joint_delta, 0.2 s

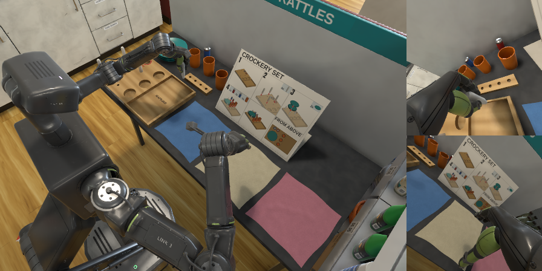R joints 82 74 -56 125 -100 85 -140, 420 -285 1001, -1 0 -100, 99 17 -1, 96, tips 15 -12 123, 21 106 124, 4 106 125, -13 107 122, -28 104 102. L joints 68 27 -43 89 30 -105 53, 603 209 947, 0 0 -100, -93 -37 0, 9, tips 16 -33 124, 24 -58 125, 6 -57 125, -10 -43 56, -22 -42 51. Torso joints 326. Base. Camera 68 -571 1753, 37 44 -82, 76 -65 0

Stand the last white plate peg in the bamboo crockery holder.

L459571538595543487477491t501484495i498509497m500508496r500501500l500500500 B500500500
